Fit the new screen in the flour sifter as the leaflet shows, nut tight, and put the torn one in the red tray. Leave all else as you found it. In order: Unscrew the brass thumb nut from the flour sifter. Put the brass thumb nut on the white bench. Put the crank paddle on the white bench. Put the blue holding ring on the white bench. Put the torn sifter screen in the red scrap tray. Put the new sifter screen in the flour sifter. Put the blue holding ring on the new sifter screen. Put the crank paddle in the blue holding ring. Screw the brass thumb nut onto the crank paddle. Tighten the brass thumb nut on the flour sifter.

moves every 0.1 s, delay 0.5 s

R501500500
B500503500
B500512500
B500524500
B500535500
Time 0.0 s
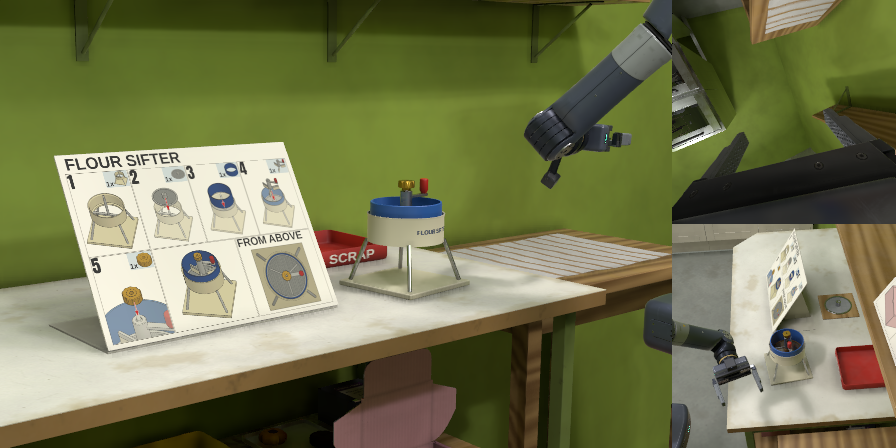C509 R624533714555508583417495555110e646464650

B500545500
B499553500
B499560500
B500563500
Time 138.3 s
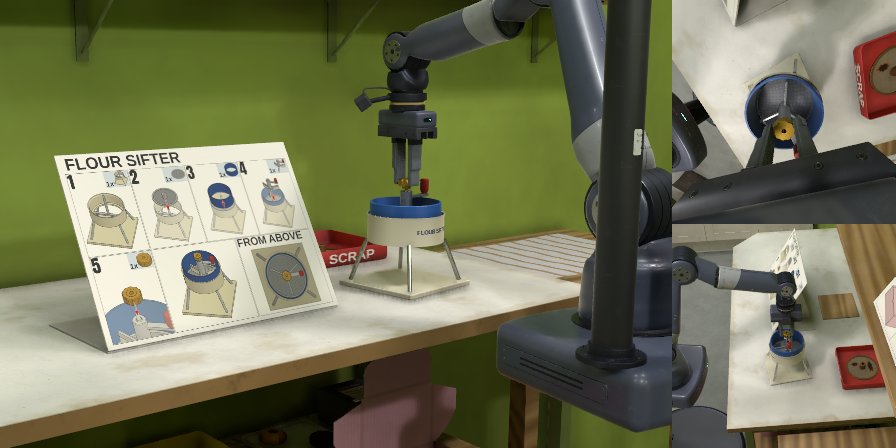C509 R534553691500600499451501587028e587465632

R501500500501555500500
R501500500501555500500
R501500500501554500500
R501500500502554500500
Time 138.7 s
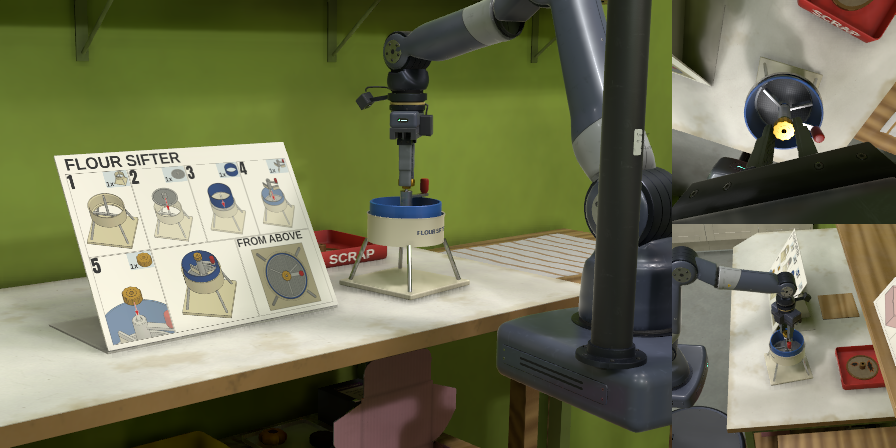C509 R534553691500600499541501591028e587466632

R501500500501555499500
R501500500501556500500
R501500500501555500500
R501500500500556500500
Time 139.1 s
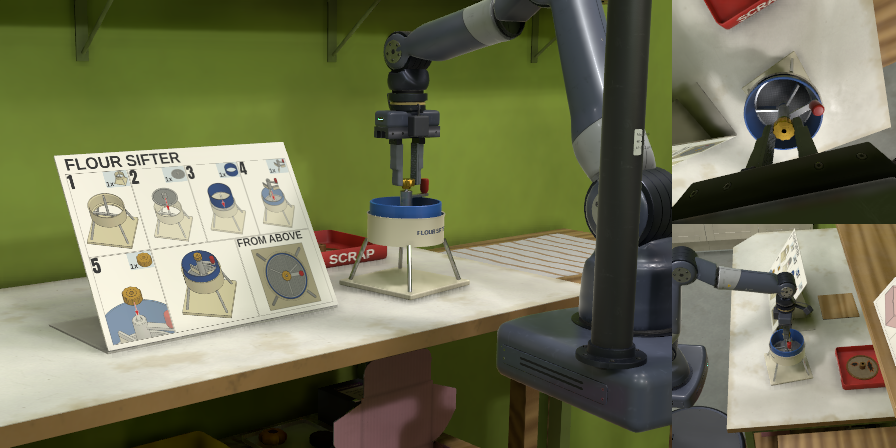C509 R534553691500600499591501541028e587465632

R501500500501555500500
R501500500501555500500
R501500500501554500500
R501500500501554500500
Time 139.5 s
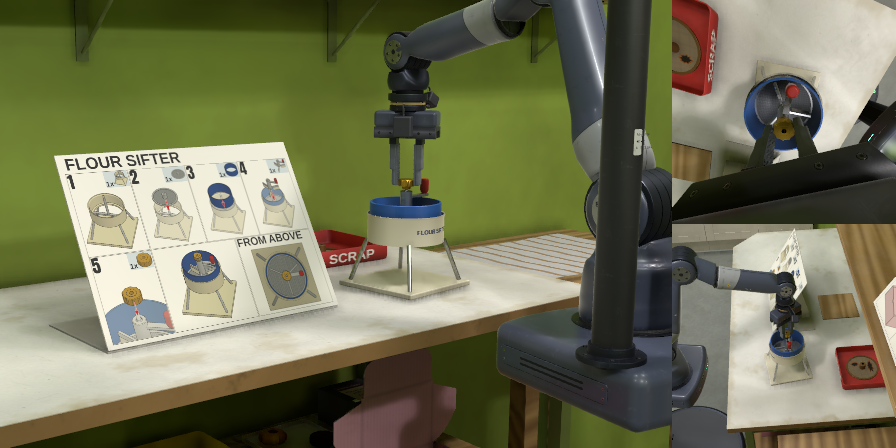C509 R534553691500600500592500461028e587465632

R501500500501556500500
R501500500501555500500
R501500500501547500500
R501500500501526500500
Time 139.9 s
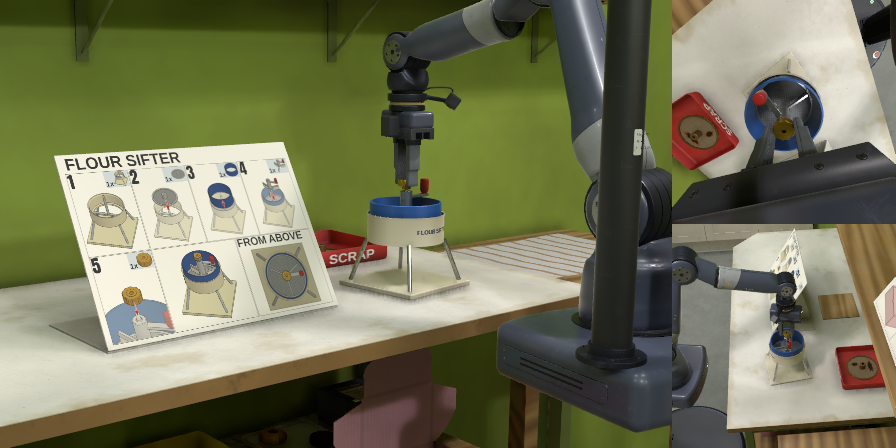C509 R534553691500600500534500406028e587465632

hold
R501499500501501500500
hold
hold
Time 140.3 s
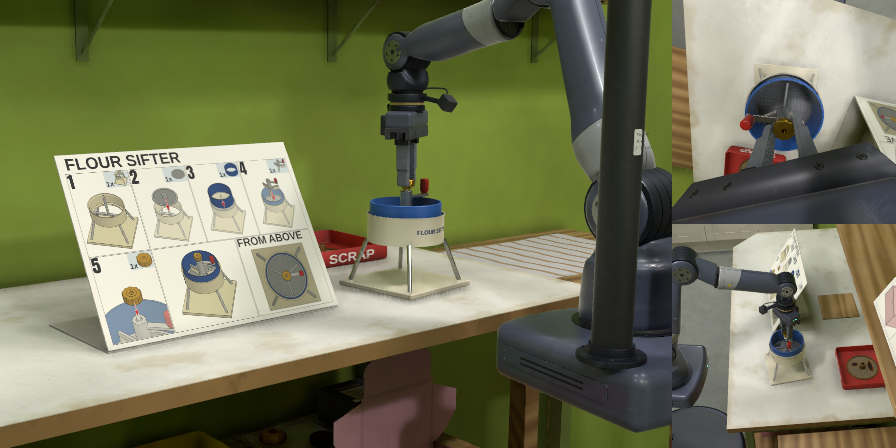C509 R534553691500600499455499411028e587466632

hold
hold
hold
hold
R501498500501500500510
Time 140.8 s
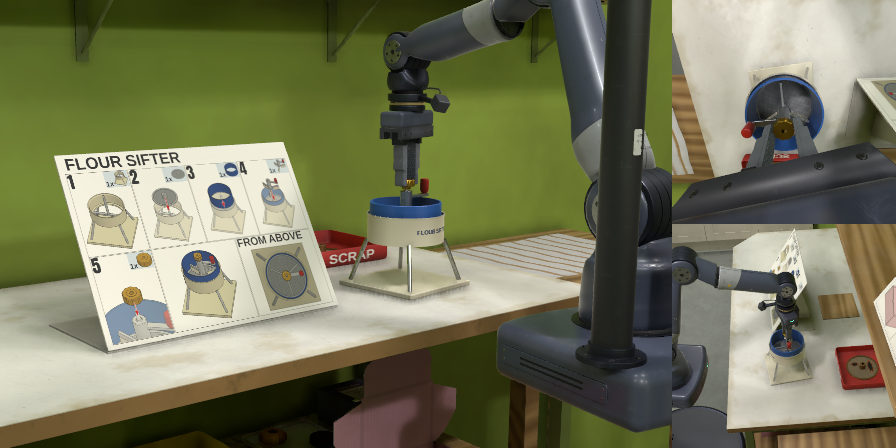C509 R534553691500600499443499418028e587466632

R501498499501500500509
R501499499
hold
R501500500500491500500
R501499500500470500500
R501499500500453500500
R501499500500446500500
R501500500500445499500
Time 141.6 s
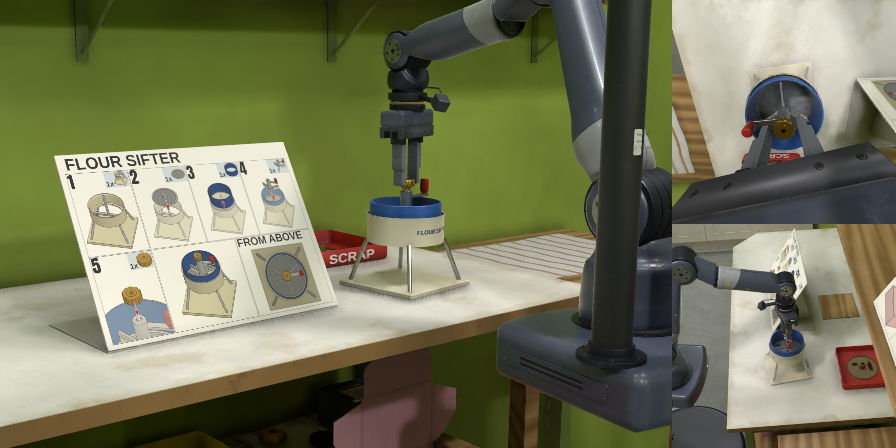C509 R534553691500600500443500418037e587465632

R502500500500445499500
R501500499499444500500
R501499500499445500500
R501499500499445500500
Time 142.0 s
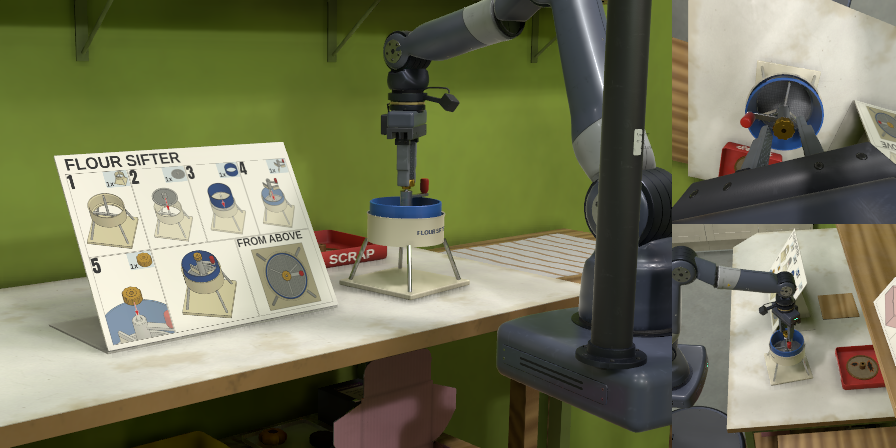C509 R534553691500600500479500402037e587465632

R501499500500445500500
R501500499500445500500
R501500499500445499500
R501499500499444499500
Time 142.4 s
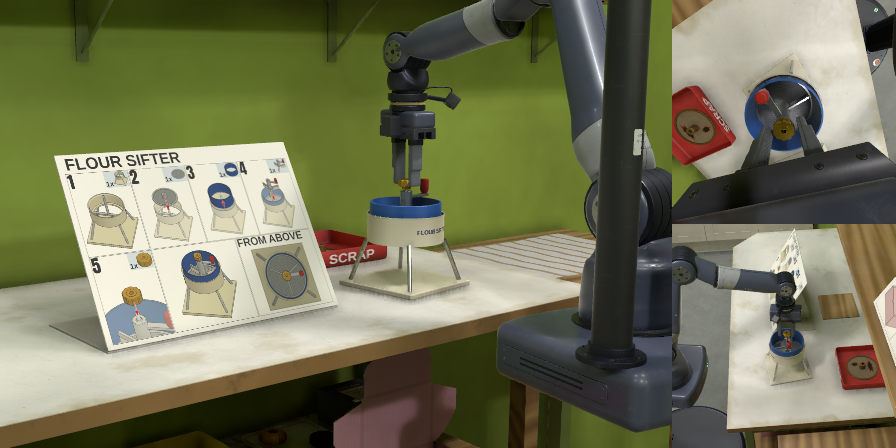C509 R534553691500600500566500425037e587465632

R501499500499445500500
R501500500500445500500
R501500500500446500500
R501499499499445500500
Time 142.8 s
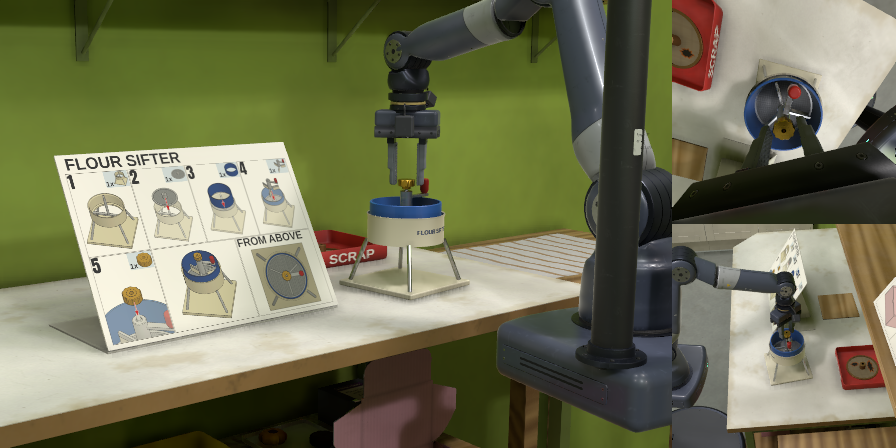C509 R534553691500600500599500487037e587465631

R501499500499445500500
R501499500500445500500
R501500500500444499500
R501500499500445499500
